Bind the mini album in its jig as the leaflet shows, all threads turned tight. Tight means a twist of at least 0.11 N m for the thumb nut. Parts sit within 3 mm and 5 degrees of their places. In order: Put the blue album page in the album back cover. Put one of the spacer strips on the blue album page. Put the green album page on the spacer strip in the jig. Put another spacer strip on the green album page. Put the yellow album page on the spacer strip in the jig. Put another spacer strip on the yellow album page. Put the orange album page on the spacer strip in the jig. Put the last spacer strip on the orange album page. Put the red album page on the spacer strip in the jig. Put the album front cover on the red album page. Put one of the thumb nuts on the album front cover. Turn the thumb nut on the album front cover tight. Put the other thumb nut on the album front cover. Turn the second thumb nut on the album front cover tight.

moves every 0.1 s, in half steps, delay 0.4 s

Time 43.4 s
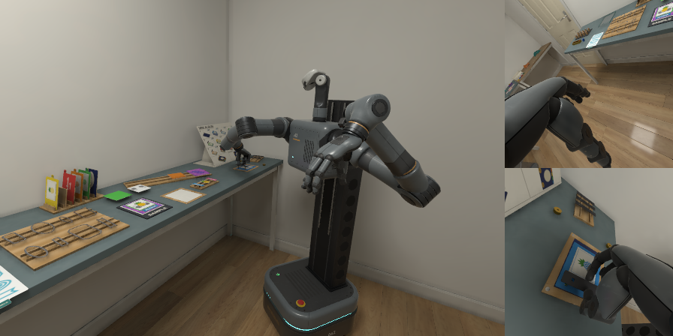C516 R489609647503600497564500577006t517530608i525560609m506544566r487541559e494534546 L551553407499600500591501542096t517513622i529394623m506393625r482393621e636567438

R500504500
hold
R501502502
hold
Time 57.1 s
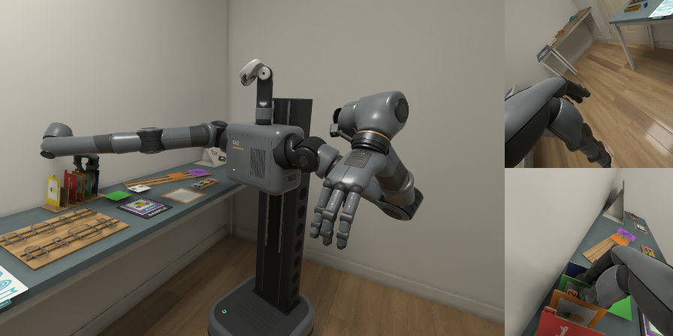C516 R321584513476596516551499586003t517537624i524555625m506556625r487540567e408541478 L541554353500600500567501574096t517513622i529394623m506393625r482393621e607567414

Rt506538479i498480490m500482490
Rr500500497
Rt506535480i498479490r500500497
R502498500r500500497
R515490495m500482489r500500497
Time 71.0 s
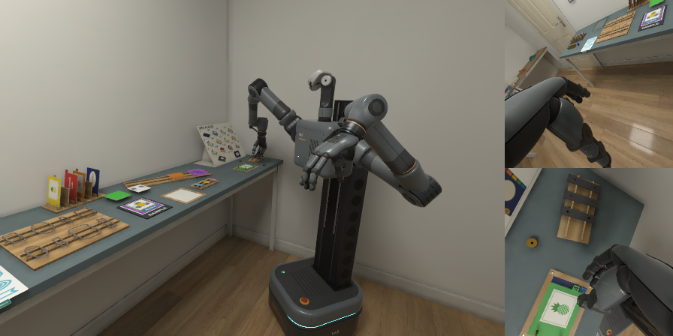C516 R508595676457577453551564558033t516518625i526579627m506555615r487540567e508488614 L551553413499600500593501537096t517513622i529394623m506393625r482393621e637567439

Rm500500495
Rm500501496
R503498508503498498500t500505502i500494501
R505494519512496496500t500511502i499489501
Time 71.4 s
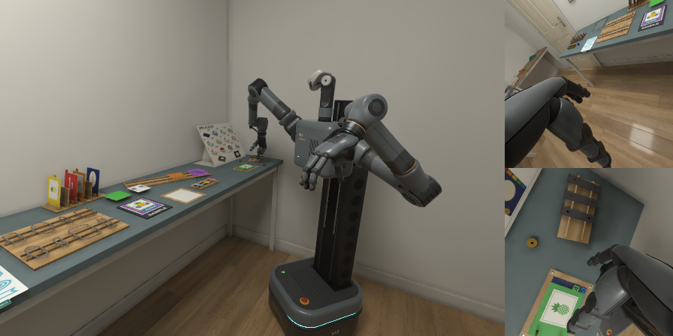C516 R508595676457577453551564558069t517488622i529605624m506543580r487540567e508488614 L551553413499600500593501537096t517513622i529394623m506393625r482393621e637567439

R509490531521494494500t500512501i499490500
R511488537527492492500t500511500i499492499
R512486544533490489500t500509495i500492492
R513488548534490488500t500512488i499489486
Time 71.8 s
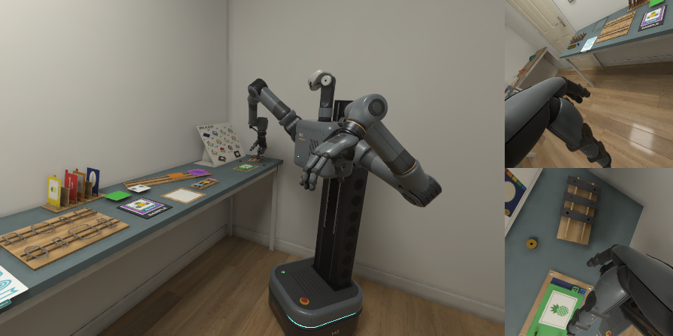C516 R509594678459579455551561561063t517492623i528597626m506544575r487540567e507489613 L551553413499600500593501537096t517513622i529394623m506393625r482393621e637567439

R512490554533490487500t500512485i499489485e486516488
R513494558532490485500t500510489i499490491
R512500567528490480500t500510495i499489497
R510506577523492474500t500510498i500495499
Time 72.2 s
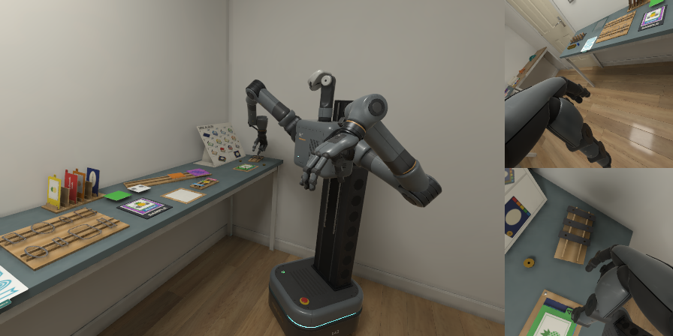C516 R511592687466589469550545574043t517505621i527585621m506544575r487540567e505490610 L552554413499600500593501537096t517513622i529394623m506393625r482393621e637567439

R507514579518494471500t500505499i500495500
R505522577512494470500i500497500e465582533
R503524572506496472500e473580537
R504524563504498476500t500501500
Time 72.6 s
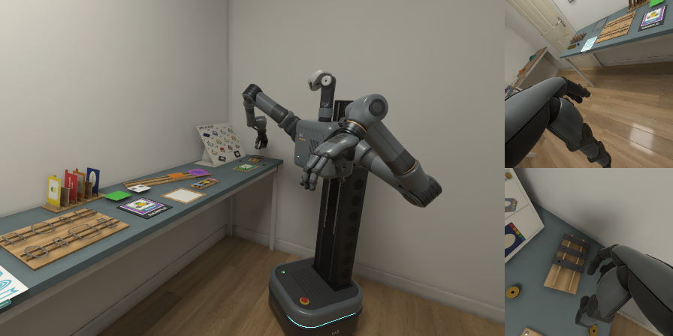C516 R515592703483598489548518586020t517521608i526570609m506544575r487540567e498500610 L552554413499600500593501537096t517513622i529394623m506393625r482393621e637567438

R502528544503498482500t500499500i500498500e482576522
R500534523503498490500t500505499i499493498m500500498r500500498e487562513
R499530508502498496500t500501500i500499500m500499500r500499500e494534505
R501514502t500501500i500502500m500500501r500500501
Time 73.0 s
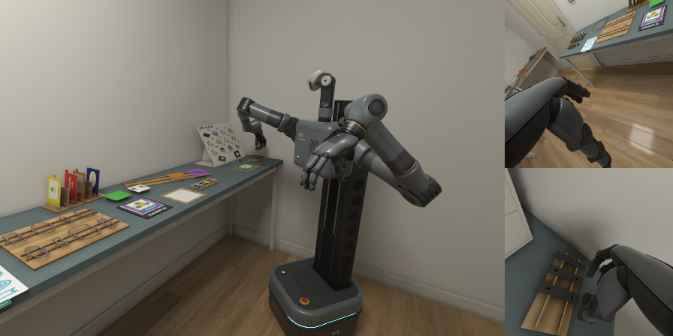C516 R517597719504600494547504588016t517523607i526568609m506544575r487540567e491518617 L551553413499600500593501537096t517513622i529394623m506393625r482393621e637567438

Ri500504501m500500501r500500501
hold
hold
R485512484500502500500
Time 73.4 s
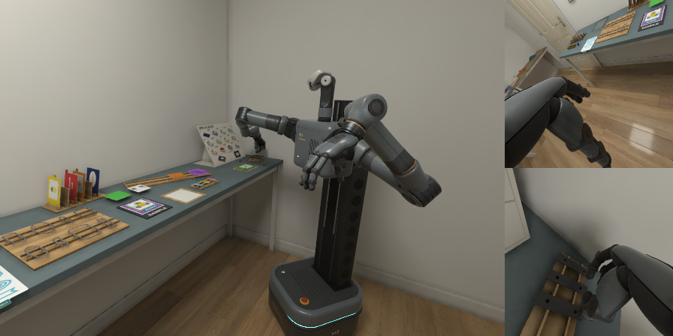C516 R517603722509599495547500589013t517525607i526565608m506544575r487540567e490526619 L551554413499600500593500537096t517513622i529394623m506393625r482393621e637567439

R472524468500504500500
R471532467500504500500
R477534475
R489532486500502500500
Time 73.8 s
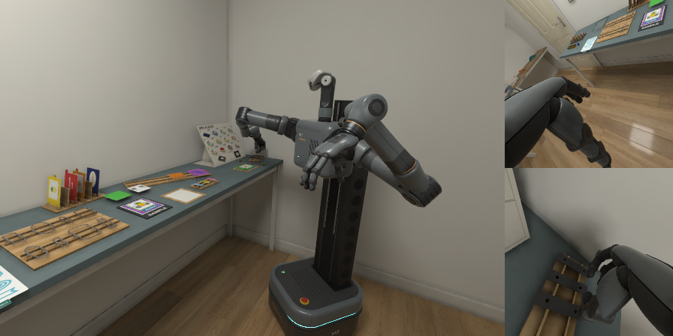C516 R517603722509599495547500588014t517525607i526567609m506544575r487540567e490526619 L551553413499600500593501537096t517513622i529394623m506393625r482393621e637567439

R496528495
R500516500
hold
hold
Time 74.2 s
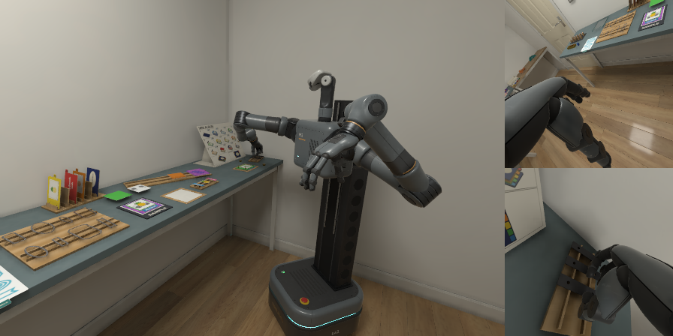C516 R511610716509599495549500587014t517525607i526567609m506544575r487540567e488531613 L551554413499600500593500537096t517513622i529394623m506393625r482393621e637567439

Rt500505500i500495500
hold
Ri500495500
Ri500495500
Rt500501500i500495500
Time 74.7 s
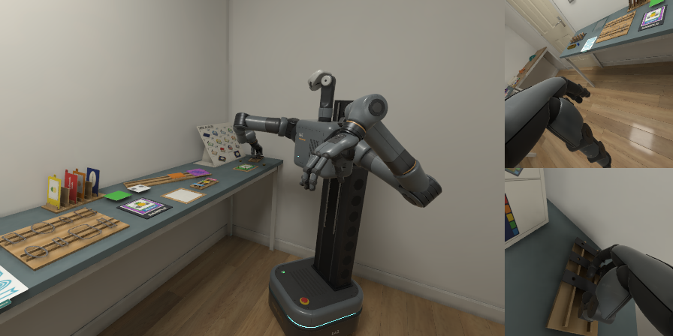C516 R511612715509599495549500587014t517525607i526567609m506544575r487540567e487534613 L552554413499600500593501537096t517513622i529394623m506393625r482393621e637567439

Rt500502500i500495500
Rt500500499i500499499r500500499
Rt501503498i500498498m500500497r500500497
hold
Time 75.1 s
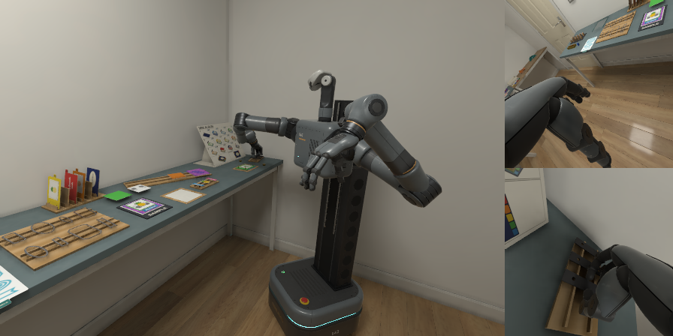C516 R511612715509599495549500587006t517530607i525561609m506544575r487540567e487534613 L552554413499600500593501537096t517513622i529394623m506393625r482393621e637567439

Rt501505499i500497499m500500497r500500497
Ri500496499m500500497r500500497
Rm500500497r500500497
Rm500500497r500500497
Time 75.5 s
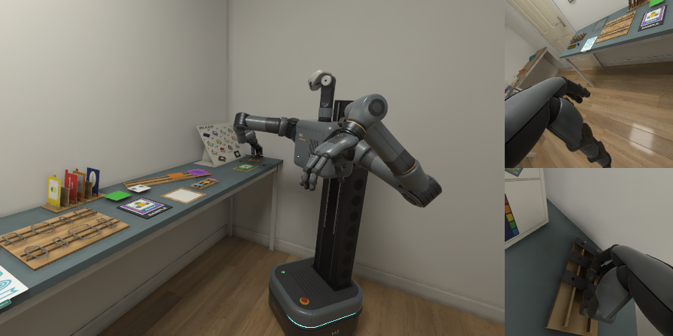C516 R511612715509599495549500587006t517529607i525560608m506544573r487540565e487534613 L552554413499600500593501537096t517513622i529394623m506393625r482393621e637567439

hold
R498494501t501504498m500500497r500501498
R498482501e502482499
R498464497
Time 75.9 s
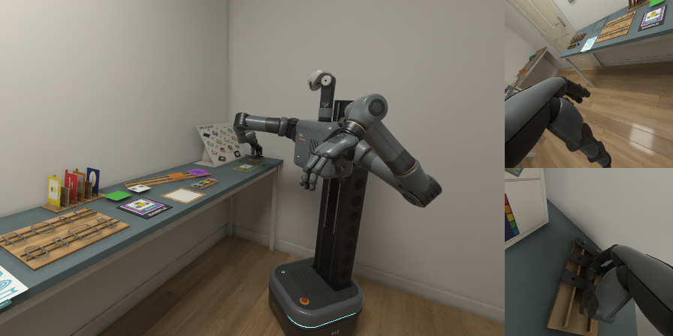C516 R511612715509599495549500587006t517529608i525560609m506544570r487540562e487534613 L552554413499600500593501537096t517513622i529394623m506393625r482393621e637567439

R496448488504502499500m500501498r500501499
R482456468510506497500
R463484440518510491500e488544402
R451504419521512488500
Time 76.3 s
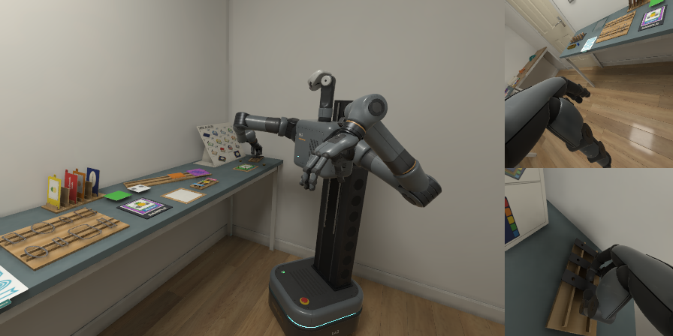C516 R511611715509599495549500587006t517530608i525560609m506544567r487541559e487532613 L551553413499600500593501537096t517513622i529394623m506393625r482393621e637567439

R451510409520514489500e509584380
R458506406513512494500e521568391
R468502405504510499500e524528412
R474494406496508501500e524490424
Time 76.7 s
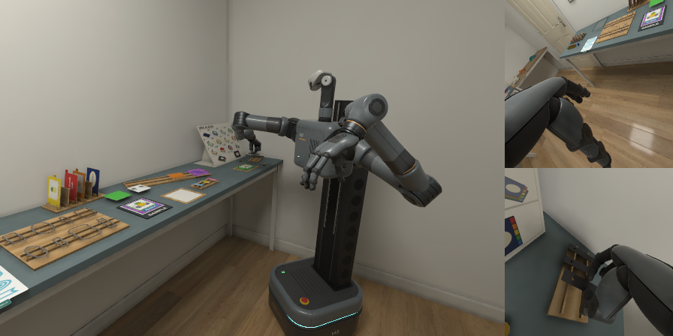C516 R506603707513599504553490584007t517530607i525560609m506545565r487542558e486538594 L552553413499600500593501537096t517513622i529394623m506393625r482393621e637567439

R477490403490506503500
R478488402487506506500
R483486404485506507500e530458441
R485484407483504508500
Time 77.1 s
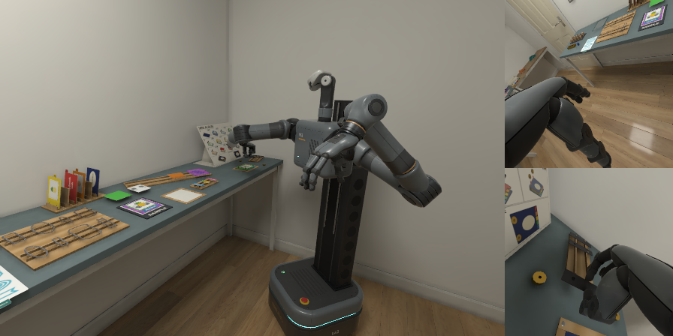C516 R498604689517598512559480578007t517530607i525560609m506545565r487542558e490546576 L551554413500600500593500537096t517513622i529394623m506393625r482393621e637567438

R487484413483504508500e532450454
R488498427485504504500e525454470
R490518446488502504500e516460485
R494532467e508474497
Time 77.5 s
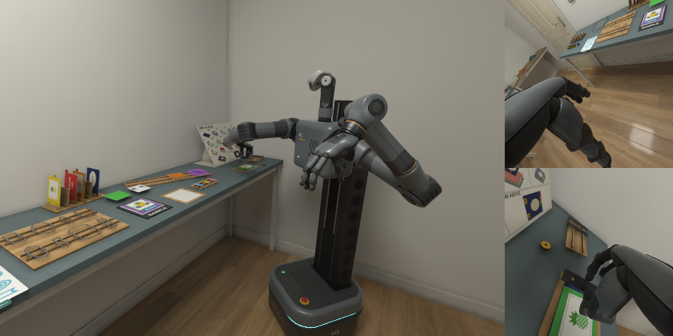C516 R494601668514599504563488577007t517530607i525560609m506545565r487542558e496540562 L551554413500600500593500537096t517513622i529394623m506393625r482393621e637567438

R497538487496500501500
R499530498
hold
R500502500
